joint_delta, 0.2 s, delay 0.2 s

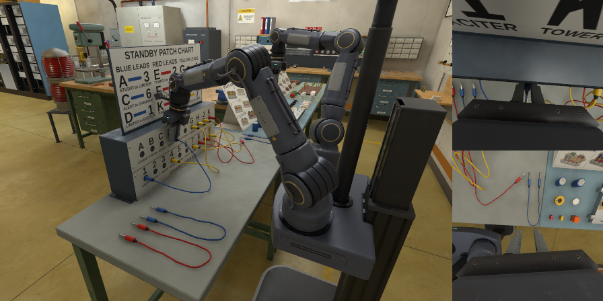R joints -19 -3 -35 82 -21 95 -27, 340 -421 311, 0 0 -100, 14 -99 0, 25. L joints -30 41 -16 71 -15 61 23, 594 76 174, 26 0 -97, 0 -100 0, 13. Torso joints 524. Base. Camera 19 797 544, 39 -81 -43, -90 -44 1

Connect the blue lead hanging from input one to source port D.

R500498501501499500500500 L495491498515496487506513 B500500500
